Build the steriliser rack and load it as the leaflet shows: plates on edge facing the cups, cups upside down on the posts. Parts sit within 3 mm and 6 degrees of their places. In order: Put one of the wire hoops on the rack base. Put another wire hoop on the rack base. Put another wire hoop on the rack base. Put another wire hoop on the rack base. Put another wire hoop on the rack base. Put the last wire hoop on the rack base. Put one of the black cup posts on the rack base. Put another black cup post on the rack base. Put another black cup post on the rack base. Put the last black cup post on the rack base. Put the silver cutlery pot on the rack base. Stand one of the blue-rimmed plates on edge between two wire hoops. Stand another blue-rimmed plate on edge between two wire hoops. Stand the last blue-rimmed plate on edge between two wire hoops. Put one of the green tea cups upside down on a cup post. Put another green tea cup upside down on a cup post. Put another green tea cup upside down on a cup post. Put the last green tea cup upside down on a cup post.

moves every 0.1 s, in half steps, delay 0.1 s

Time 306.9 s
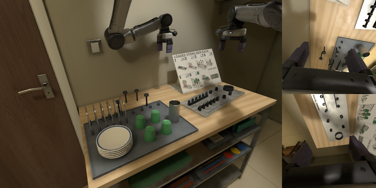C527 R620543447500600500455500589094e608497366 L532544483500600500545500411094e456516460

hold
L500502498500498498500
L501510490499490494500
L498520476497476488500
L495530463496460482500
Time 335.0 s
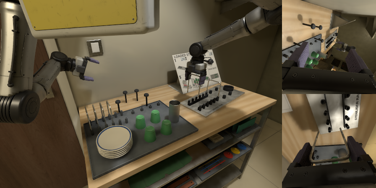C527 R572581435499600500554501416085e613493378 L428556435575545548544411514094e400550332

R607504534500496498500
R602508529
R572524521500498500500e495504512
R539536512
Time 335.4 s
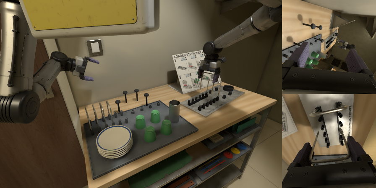C527 R594582442500600500555500417085e614491376 L428556435575545548544411514094e400550332

R512528505
R502512500
R502500500
hold
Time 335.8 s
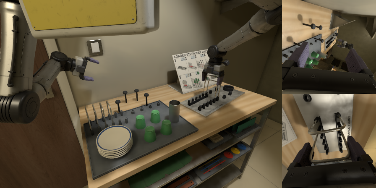C527 R599587443500600500556500417085e613493378 L428556435575545548544411514094e400550332

hold
R498504500500498498500
R498510500
R498512500502498498500
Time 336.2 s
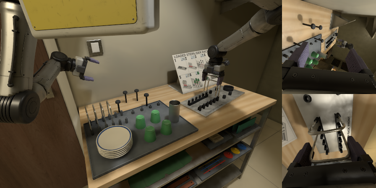C527 R600587443500600500556500417085e613493378 L428556435575545548544411514094e400550332

R500512500
R500512500
R500512500
R498510500
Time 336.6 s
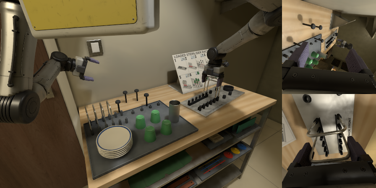C527 R600590443501600501557500418085e612494379 L428556435575545548544411514094e400550332

R500510500
R500512500
R500512500
R500512500
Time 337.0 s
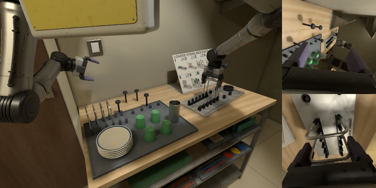C527 R599592443501600501557500418085e611496379 L428556435575545548544411514094e400550332

R500512500
R500512500
R500510502
R500510502
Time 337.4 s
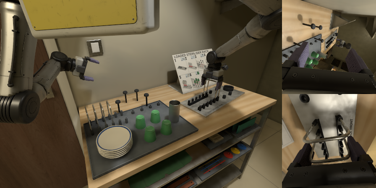C527 R599595443501600501557500418085e611497380 L428556435575545548544411514094e400550332

R500510502
R500512500
R500512500
hold
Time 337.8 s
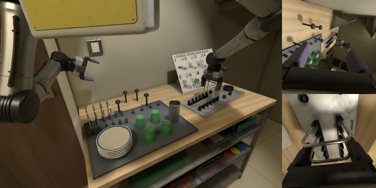C527 R599597443501600501557500418085e610499381 L428556435575545548544411514094e400550332

hold
R498502500500500498510
hold
hold
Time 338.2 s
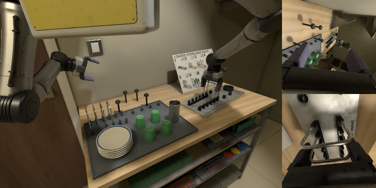C527 R599598443501600501557500418085e610499381 L428556435575545548544411514094e400550332

hold
R500502500
hold
hold
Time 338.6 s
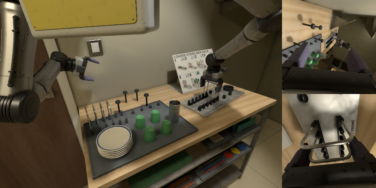C527 R599598443502600501557500418094e609499381 L428556435575545548544411514094e400550332

hold
hold
hold
hold
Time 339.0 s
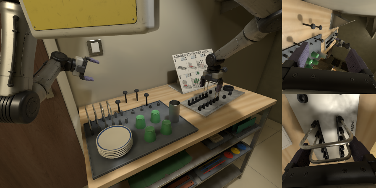C527 R599598443502600501557500418094e609499381 L428556435575545548544411514094e400550332

R500478500
R500452500
R502422500
R494408499e524450478
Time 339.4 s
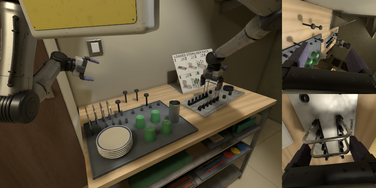C527 R599594443502600501557500418094e611497380 L428556435575545548544411514094e400550332

R463422491e520456482
R427452481500502502500
R400482475
R392498474498504502500
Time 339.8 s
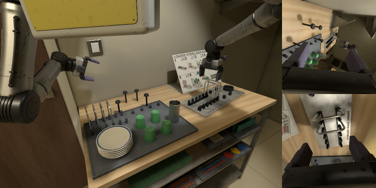C527 R592578441502600501556500417094e615489376 L429556435575545548544411514094e400550332

R390506474498504502500
R392508472500504500500
R392508472500504500500
R392506472500504502500e477524536
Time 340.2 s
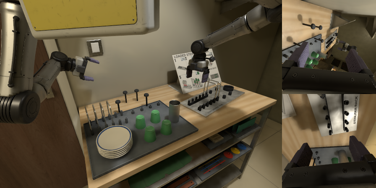C527 R570579436501600501554500416094e613492379 L428556435575545548544411514094e400550332

R392506474500504502500
R392506474
R392506472498504500500
R392506472498504502500
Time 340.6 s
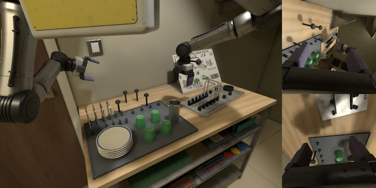C527 R549580430501600501552500414094e607498386 L428556435575545548544411514094e400550332

R392506472500504502500
R392506472
R392506472500504500500
R392506474e431544550
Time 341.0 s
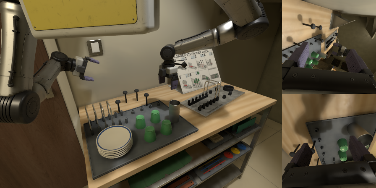C527 R526581424500600501549500413094e598507395 L428556435575545548544411514094e400550332

R392506472500504500500e425544547
R392504474500504502500e420544543
R392506472500504502500
R398506475500504500500
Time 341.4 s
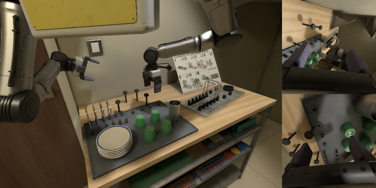C527 R504582419500600500547500412094e582517405 L428556435575545548544411514094e400550332

R416504478
R437502484
R467502491500500502500
hold
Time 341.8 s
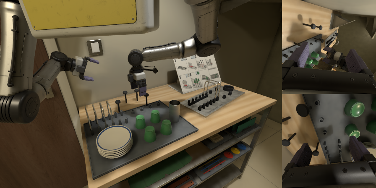C527 R486583414500600500545500411094e567524410 L428556435575545548544411514094e400550332

hold
hold
B499501500
B495507500
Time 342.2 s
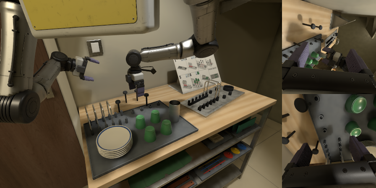C527 R485583414500600500545501411094e566525410 L428556435575545548544411514094e400550332

B486517500
B475529500
B466539500
B462545500
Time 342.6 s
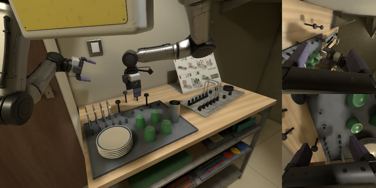C527 R479583411500600500545501411094e559525407 L422556432575544548544411514094e393550329

B461546500
B464542500
B470535500
B479524500
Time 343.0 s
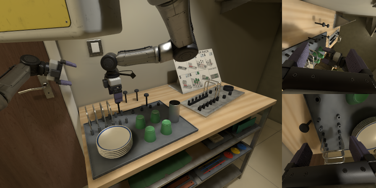C527 R456583400499600500545501411094e538525396 L399556421575545548544411514094e372550318

B490512500
hold
hold
hold
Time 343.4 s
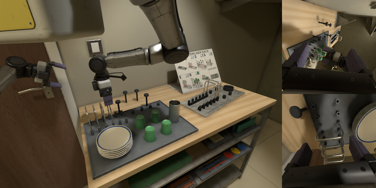C527 R448583396500600500545501411094e529525392 L391556417575545548544411514094e364550314

R498500498
hold
hold
hold
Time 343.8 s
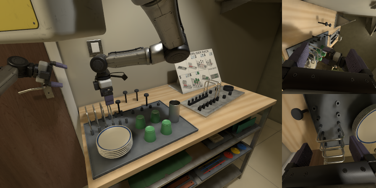C527 R449583396499600500545501411094e530525392 L392556417575545548544411514094e364550315

R500518498
R500538496
R500552496
R500554498
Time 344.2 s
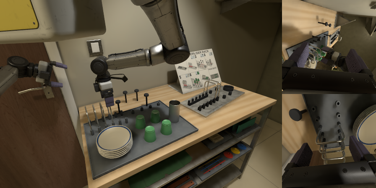C527 R449587396500600500545500411094e530526391 L392556417575545548544411514094e364550314

R500552500
R500546500
R500528500
hold
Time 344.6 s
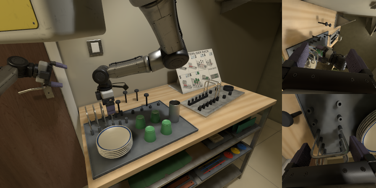C527 R449597396500600500545500411094e528530389 L392556417575545548544411514094e364550314

hold
R502498500500500498460
R502498500500502498460
R500500500500500500460
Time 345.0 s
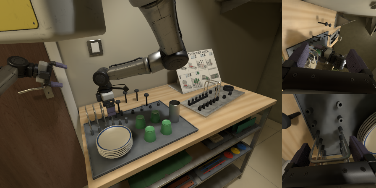C527 R449598396500600500545500411094e528531388 L392556417575545548544411514094e364550314

hold
hold
R500500500500500500460
R500500500500500500490
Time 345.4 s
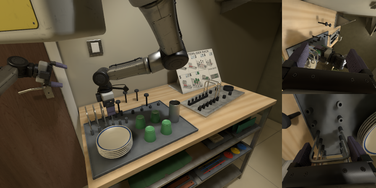C527 R449599396500600500545500411085e528531388 L392556417575545548544411514094e364550314

R500500500500500500490
R500500500500500500490
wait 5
R500480500
R500460500
R500438500
R506428503
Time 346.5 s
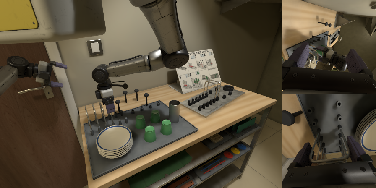C527 R449593396500600500545500411085e528529389 L392556417575545548544411514094e364550314

R533432511
R566446520
R594466527498498500500
R606484530
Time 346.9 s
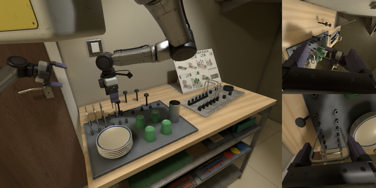C527 R458581398500600500545500411085e536522391 L392556417575545548544411514094e364550314

R610494532500496500500
R610496532
R609496534e574446461
R610498532500498500500
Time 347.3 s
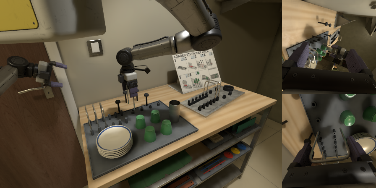C527 R480579405500600500547500412085e554512383 L392556417575545548544411514094e364550314

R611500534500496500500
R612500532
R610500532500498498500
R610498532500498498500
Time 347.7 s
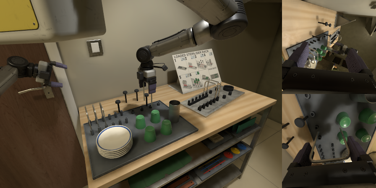C527 R503579412499600500549500413085e566502374 L392556417575545548544411514094e364550315

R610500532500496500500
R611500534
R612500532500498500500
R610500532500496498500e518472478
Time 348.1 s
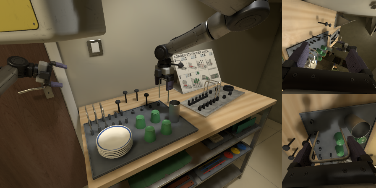C527 R525579419499600500551500414085e574496366 L392556417575545548544411514094e364550315

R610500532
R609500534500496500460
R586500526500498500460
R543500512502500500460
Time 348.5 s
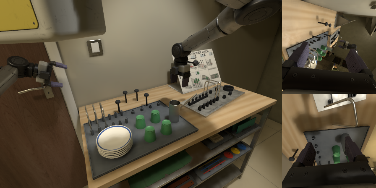C527 R548579425500600500553500415075e577491362 L392556417575545548544411514094e364550314

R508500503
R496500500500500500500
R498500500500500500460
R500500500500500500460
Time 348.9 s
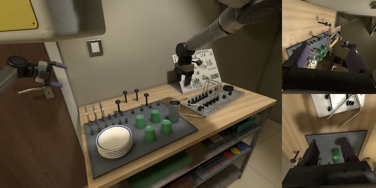C527 R550579426500600500553500415052e577491361 L392556417575545548544411514094e364550314

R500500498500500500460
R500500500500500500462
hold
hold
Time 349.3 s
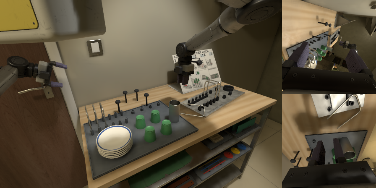C527 R550579426500600500553501415020e577491361 L392556417575545548544411514094e364550314

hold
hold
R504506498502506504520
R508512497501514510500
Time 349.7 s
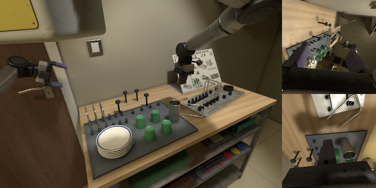C527 R550579426499600501552501415000e577491361 L392556417575545548544411514094e364550314

R516520495503522516500
R518524496504528520500
R521526494506532525500
R521526494506532525500
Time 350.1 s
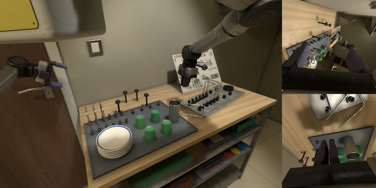C527 R553583425488599504537508408011e578493358 L392556417575545548544411514094e364550314

R523528494504532524500
R522528496504532522500
R522526496504532522500
R522526496506532523500
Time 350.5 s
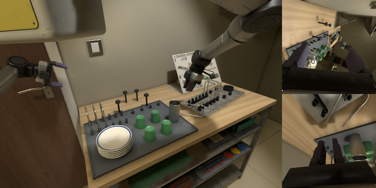C527 R558589424473596511513515402020e578497354 L392556417575545548544411514094e364550314

R522526496506532525500
R522526496504532524500
R522524496504530524500
R522524496506530523500
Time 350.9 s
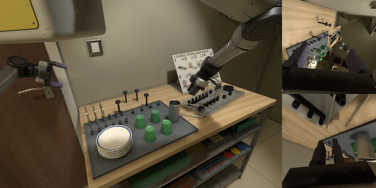C527 R563594424460589522488518402020e577502350 L392556417575545548544411514094e364550314

R522526496506532523500
R522526496504530522500
R518520498502526518500
R514514497503520514500
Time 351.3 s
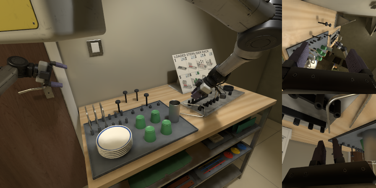C527 R567599423452581534464517408020e575508347 L392556417575545548544411514094e364550314

R508508499
hold
hold
hold
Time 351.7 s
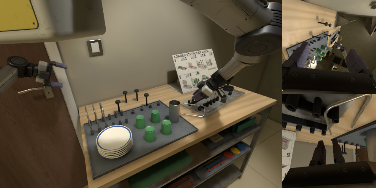C527 R569601423451579538458516411020e574511346 L392556417575545548544411514094e364550314

R498514502e495504512
R495528506500502500500
R491536507
R491538505498502500500
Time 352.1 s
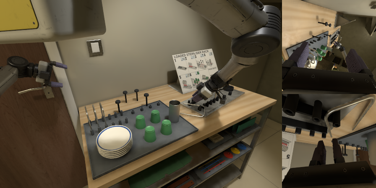C527 R568604423451579538457517411020e572512348 L392556417575545548544411514094e364550314

R493536505
R493532505
R496526504
R496522502
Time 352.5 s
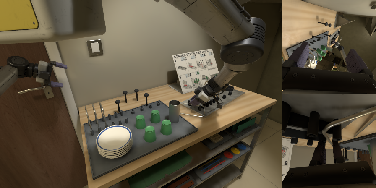C527 R567611424452579538457516411020e568518351 L392556417575545548544411514094e364550314

R498512502
hold
hold
R500500500500500500480
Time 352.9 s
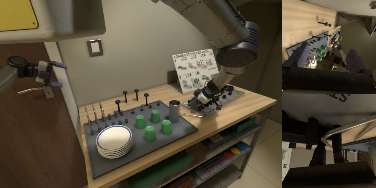C527 R566613425452579538457516411020e566520353 L392556417575545548544411514094e364550314

hold
hold
hold
hold
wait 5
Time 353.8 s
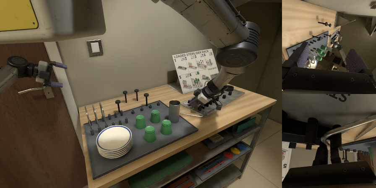C527 R566613425452579538457516411006e566520353 L392556417575545548544411514094e364550314

hold
hold
R500482500
R500462500
R504442500
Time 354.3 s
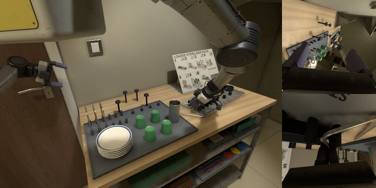C527 R566612425452579538457516411005e567520352 L392556417575545548544411514094e364550314

R504432500e538444475
R500416500500500498500e545430474
R500408502499498494500
R502426504497494484500
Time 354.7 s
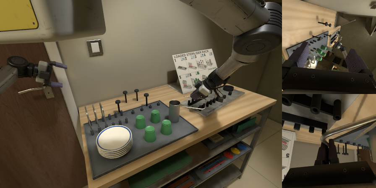C527 R566599425453579538457516411005e575509347 L392556417575545548544411514094e364550314

R503454506496488474500
R501478508497486466500
R503488508495486463500
R505494509495486463500
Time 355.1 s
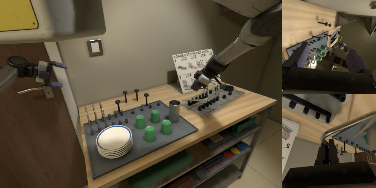C527 R567588426464587534466521408005e579498345 L392556417575545548544411514094e364550314

R505494511495486463500
R505494511495486461500
R505494511495486461500
R505492509495486461500
